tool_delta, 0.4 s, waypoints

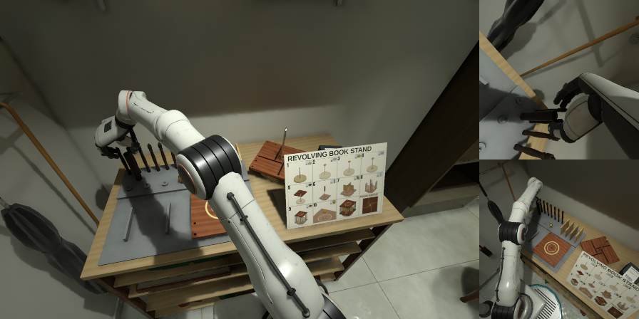R -477 546 644, -8 91 41, -98 0 -20, 48, tips 21 32 177, 34 101 178, 9 101 178, -14 57 94, -30 56 85. Base. Camera 1567, 0 67 74, 100 0 0

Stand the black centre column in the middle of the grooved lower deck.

R499503500500500500499t500500500r500500500l501500499 B500500500
